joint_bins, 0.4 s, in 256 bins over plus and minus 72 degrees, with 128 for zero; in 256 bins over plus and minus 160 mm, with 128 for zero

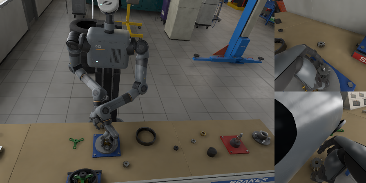R joints -26 12 -48 109 -49 -53 116, 393 -33 21, 36 48 -80, 72 -69 -9, 35, tips 17 11 124, 27 82 125, 6 44 75, -13 40 67. L joints 23 9 -55 80 -21 -82 140, 583 15 38, 46 -29 -84, -42 -90 8, 29, tips 18 -14 124, 26 -76 125, 6 -44 66, -13 -42 59. Torso joints 733. Base. Camera 1277 1 1034, -77 16 -62, 10 99 13

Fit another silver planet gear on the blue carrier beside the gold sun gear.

130 129 127 126 128 127 131 93 128 128 128 128 128 128 128 128 128 128 128 128 128 128 128 128 128 128 128 81 128 126 128 128 128 128 128 127 132 128 128 131 127 128 128 128
